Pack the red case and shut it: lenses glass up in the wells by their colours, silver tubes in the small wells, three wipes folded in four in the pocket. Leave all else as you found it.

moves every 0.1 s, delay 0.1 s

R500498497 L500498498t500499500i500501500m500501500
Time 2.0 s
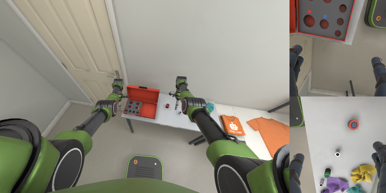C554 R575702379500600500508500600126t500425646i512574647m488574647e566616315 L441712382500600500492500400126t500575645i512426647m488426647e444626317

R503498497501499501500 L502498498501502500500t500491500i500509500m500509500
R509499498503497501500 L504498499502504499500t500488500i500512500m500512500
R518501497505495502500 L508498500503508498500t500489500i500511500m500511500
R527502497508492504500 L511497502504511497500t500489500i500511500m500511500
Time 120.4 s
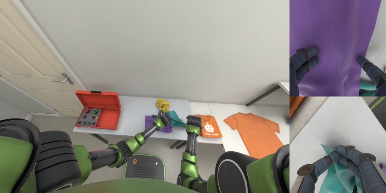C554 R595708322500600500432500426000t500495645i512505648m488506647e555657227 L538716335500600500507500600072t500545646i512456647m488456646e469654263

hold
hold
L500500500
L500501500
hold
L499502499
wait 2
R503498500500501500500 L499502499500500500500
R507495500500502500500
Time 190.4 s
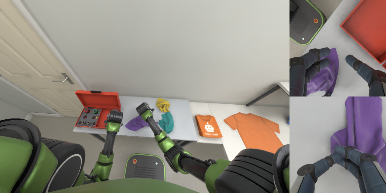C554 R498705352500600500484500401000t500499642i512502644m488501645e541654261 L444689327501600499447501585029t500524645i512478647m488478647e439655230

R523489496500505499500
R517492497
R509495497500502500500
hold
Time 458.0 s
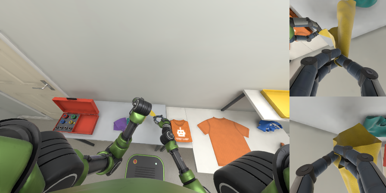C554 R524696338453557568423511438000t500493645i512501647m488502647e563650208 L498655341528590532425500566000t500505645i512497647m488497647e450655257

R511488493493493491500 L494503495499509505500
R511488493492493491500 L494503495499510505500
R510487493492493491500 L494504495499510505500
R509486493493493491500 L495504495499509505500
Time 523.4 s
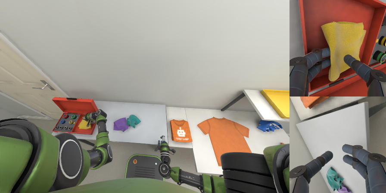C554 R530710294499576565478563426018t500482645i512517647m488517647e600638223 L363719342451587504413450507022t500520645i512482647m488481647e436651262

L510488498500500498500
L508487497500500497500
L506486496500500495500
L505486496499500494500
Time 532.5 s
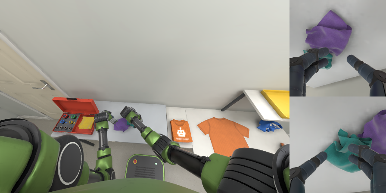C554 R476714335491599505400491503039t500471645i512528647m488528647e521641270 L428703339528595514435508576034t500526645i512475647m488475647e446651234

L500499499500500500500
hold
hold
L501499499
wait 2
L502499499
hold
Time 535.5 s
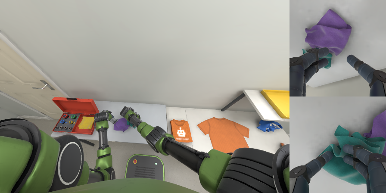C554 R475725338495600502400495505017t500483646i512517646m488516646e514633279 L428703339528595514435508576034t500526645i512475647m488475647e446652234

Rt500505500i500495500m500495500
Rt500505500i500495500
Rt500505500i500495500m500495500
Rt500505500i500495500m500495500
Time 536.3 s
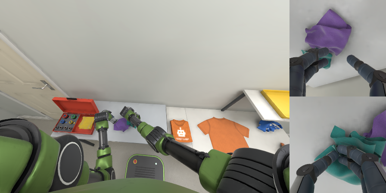C554 R475725338495600502400495505000t500494646i512507647m488506647e514633279 L428703339528595514435508576034t500526645i512475647m488475647e446652234

Ri500493499m500494500
Rt500514493i500489495m500491496
Rt500525485i500479489m500482490
Rt500533477i500472484m500476485
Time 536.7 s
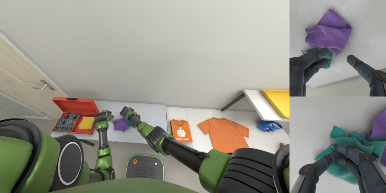C554 R475724338495600502400495505000t500495647i512506648m488502647e514633279 L428703339528595514435508576034t500526645i512475647m488475647e446652234

hold
Rt500530479m500480488
Ri500473485
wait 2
R502495499501498501500
R502490499501496501500
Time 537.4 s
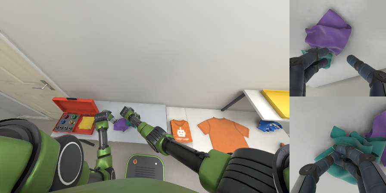C554 R475724338495600502400495505000t500497645i512506648m488499645e514634278 L428703339528595514435508576034t500526645i512475647m488475647e446652234

R504485499502494501500
R505480499503492501500
R506476499504490502500
R506473499505489502500
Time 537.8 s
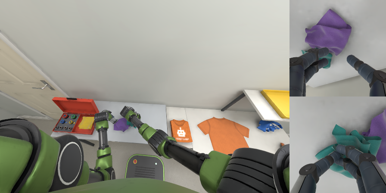C554 R476719338493600505400494496000t500497645i512505648m488499645e519639272 L428703339528595514435508576034t500526645i512475647m488475647e446652234

R507472499505488502500
R507472499505488502500
R509472500505488502500
R509472500505489502500
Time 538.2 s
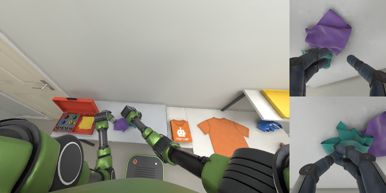C554 R478710338490599509402492483000t500497645i512505648m488499645e524643267 L428703339528595514435508576034t500526645i512475647m488475647e446652234

R510473500504488500500
R510474500503488499500
R511474500502487498500
R512475500502488497500t500529480
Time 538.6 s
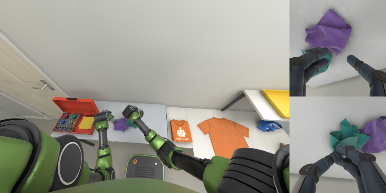C554 R481699339488599512406493466000t500498645i512505648m488499645e530647261 L428703339528595514435508576034t500526645i512475647m488475647e446652234

R513476500503488497500
R514476500503488497500
R514476500502487497500
R514476500502487497500
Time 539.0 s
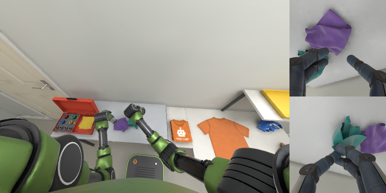C554 R485692339489599513411497454000t500498645i512505648m488499645e532648259 L428703339528595514435508576034t500526645i512475647m488475647e446652234

R514476500502487497500
R513476501503487497500
R513476500503487497500
R513476500502488497500
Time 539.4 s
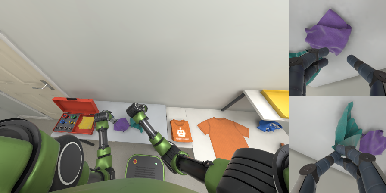C554 R490683339491599514420501440000t500498645i512505648m488499645e535649257 L428703339528595514435508576034t500526645i512475647m488475647e446652234

R514475500501488497500
R514476500501488497500
R514476500500487497500
R513475500499487497500
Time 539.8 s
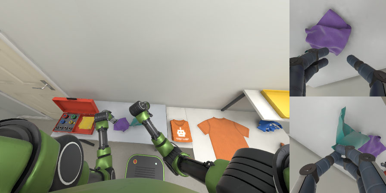C554 R495673340492599515432506427000t500498645i512505647m488499645e538650255 L428703339528595514435508576034t500526645i512475647m488475647e446652234

R513474501498487497500
R513474501497488497500
R513474500497488497500
R513475500497488497500
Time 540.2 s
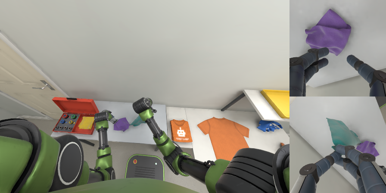C554 R499665340494599511443506418000t500498645i512505647m488499645e538649256 L428703339528595514435508576034t500526645i512475647m488475647e446652234

R512477499498489497500
R511480500498490497500
R508485499498492498500
R506489500499495499500
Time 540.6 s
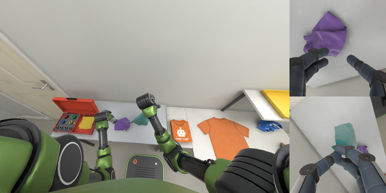C554 R504657340496600507456505410000t500499645i512504647m488499645e537649260 L428703339528595514435508576034t500526645i512475647m488475647e446652234

hold
R502497499500499500500
hold
hold
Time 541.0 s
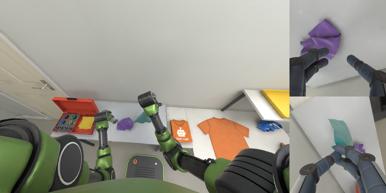C554 R505655340496600506460504409000t500499645i512504647m488499645e537648260 L428703339528595514435508576034t500526645i512475647m488475647e446652234

hold
hold
hold
hold
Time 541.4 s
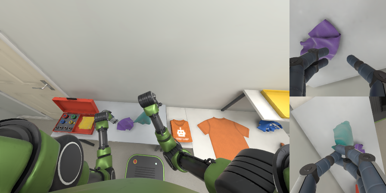C554 R505655340496600506460504409000t500499645i512504647m488499645e537648260 L428703339528595514435508576034t500526645i512475647m488475647e446652234

hold
hold
hold
hold
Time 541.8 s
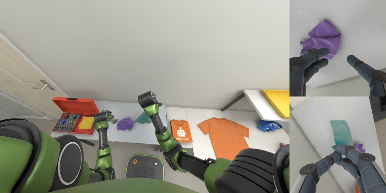C554 R505655340496600506460504409000t500499645i512504647m488499645e537648260 L428703339528595514435508576034t500526645i512475647m488475647e446652234

hold
hold
hold
hold
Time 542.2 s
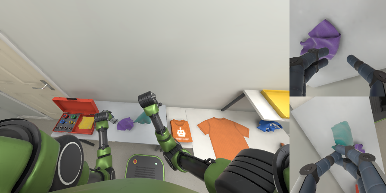C554 R505655340496600506460504409000t500499645i512504647m488499645e537648260 L428703339528595514435508576034t500526645i512475647m488475647e446652234

hold
hold
hold
hold
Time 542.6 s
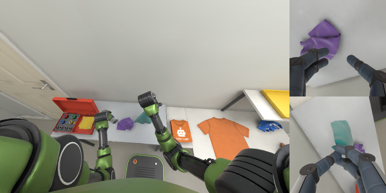C554 R505655340496600506460504409000t500499645i512504647m488499645e537648260 L428703339528595514435508576034t500526645i512475647m488475647e446652234

hold
hold
hold
hold
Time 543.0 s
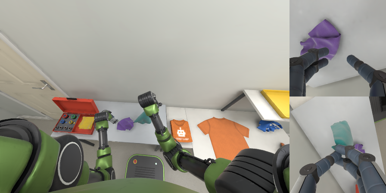C554 R505655340496600506460504409000t500499645i512504647m488499645e537648260 L428703339528595514435508576034t500526645i512475647m488475647e446652234

hold
hold
hold
hold
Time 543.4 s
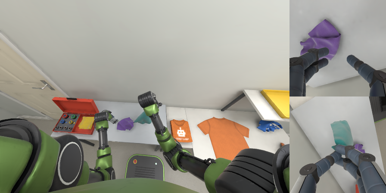C554 R505655340496600506460504409000t500499645i512504647m488499645e537648260 L428703339528595514435508576034t500526645i512475647m488475647e446652234

hold
hold
hold
hold
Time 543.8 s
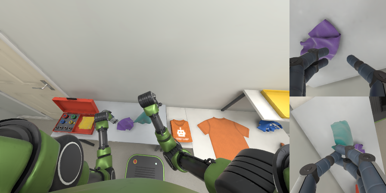C554 R505655340496600506460504409000t500499645i512504647m488499645e537648260 L428703339528595514435508576034t500526645i512475647m488475647e446652234

L506498497502499499500
L512497494504498498500
L520495489508496496500
L525494486510495494500
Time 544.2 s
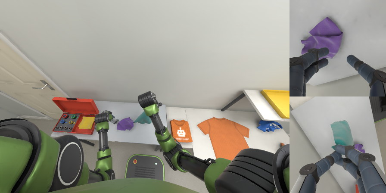C554 R505655340496600506460504409000t500499645i512504647m488499645e537648260 L431702337530594518434506575034t500526645i512475647m488475647e446651230

L531493484513494493500
L535492483514493492500
L537492482515492492500
L537493481515492492500
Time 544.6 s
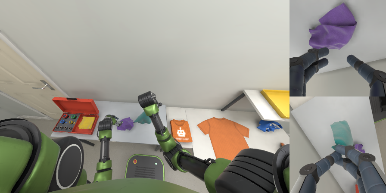C554 R505655340496600506460504409000t500499645i512504647m488499645e537649260 L443700332536586536428501569034t500526645i512475647m488475647e446646214

L537493482516492492500
R500499499 L537493482515493492500
L534493484514494492500
L530494486512495493500
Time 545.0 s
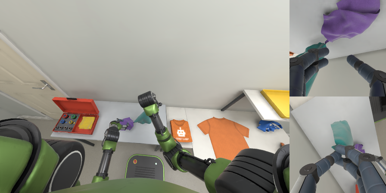C554 R506657341496600506460504408000t500499645i512504647m488499645e539651261 L458700327539575554421496562034t500526645i512475647m488475647e436643202

L523495489510496495500
L516496492507497496500
L509497496504498497500
hold
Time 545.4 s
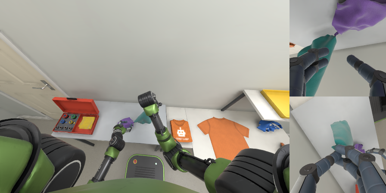C554 R506657341496600506460504408000t500499645i512504647m488499645e539651261 L464699324540568562419495558034t500526645i512475647m488475647e426641201

hold
hold
R500499499500502501500 L501500498501499500500
R499499499501503502500
R498498500502506504500 L502501496501499500500
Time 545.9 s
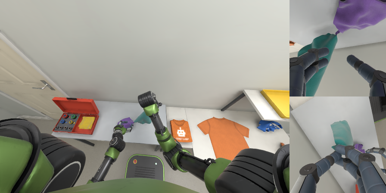C554 R506657341496600506459504409000t500499645i512504647m488499645e539651261 L464699324540566563418495557034t500526645i512475647m488475647e424640202

R497498500502508506500 L503501496502498499500
R496498500502510507500 L504501495502497498500
R495498500502511508500 L504501495503497498500
R495498500503512508500 L504501495503497498500
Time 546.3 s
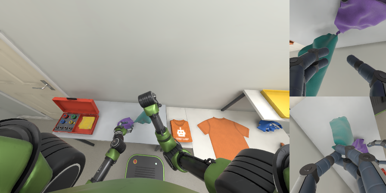C554 R505657342489599510450503414000t500499645i512505647m488499645e539651261 L465699323539565565417495555034t500526645i512475647m488475647e420640203

R495498500503512509500 L504501495503497499500
R495498500503512509500 L504501495502497499500
R495497500503512509500 L504501494502497498500
R495497500503512509500 L504501494502497498500
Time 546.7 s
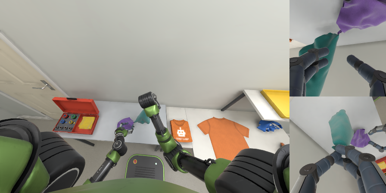C554 R502656342481597516437500422000t500499645i512505648m488499645e540652260 L466700321538562569415495552034t500526645i512475647m488475647e415640205

R495497500503512509500 L504501494503497498500
R495498500502512509500 L505501495503497499500
R495498500502512508500 L505501495503497499500
R495498500503513508500 L505501495502497498500
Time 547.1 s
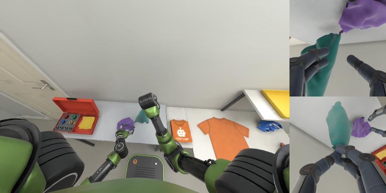C554 R500655343473594522426495433000t500499645i512505648m488499645e540652259 L468700320537558572413495548034t500526645i512475647m488475647e410640210

R495498500503513508500 L504501495502497498500
R496498500503512509500 L504501495503497498500
R496498499503512509500 L505501495503497499500
R496498499503512509500 L505501495503497499500
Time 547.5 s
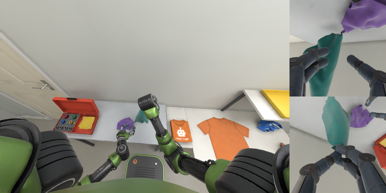C554 R498655343468590530417489445000t500499645i512505648m488499645e541652258 L469700318535555576411496545034t500526645i512475647m488475647e406640214

R495498499503512509500 L505501496503497498500
R495498500503512509500 L505501496503497498500
R496498500502512509500 L505502496502497498500
R496498499502512509500 L505502496502497499500
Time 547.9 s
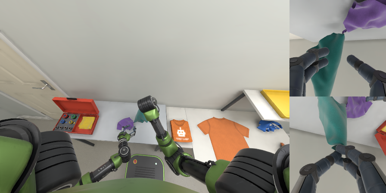C554 R496654344463584539412481457000t500499645i512505648m488499645e541653256 L471701317534552579409496541034t500526645i512475647m488475647e403641220

R496498499501511509500 L505502496502496499500
R496498499499510510500 L505501496503497499500
R497499500497509511500 L505502496503497499500
R498499500496509512500 L505502496503497499500
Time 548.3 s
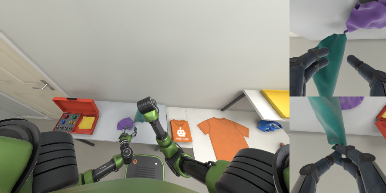C554 R494653344459580545409471469000t500499645i512505648m488499645e542653256 L472702316531549582407497537034t500526645i512475647m488475647e402642226

R498498500496509512500 L505501496502497499500
R498498499496508512500 L505501496502498499500
R497498499497508512500 L505502496502498499500
R497499499497508512500 L505502497503497499500
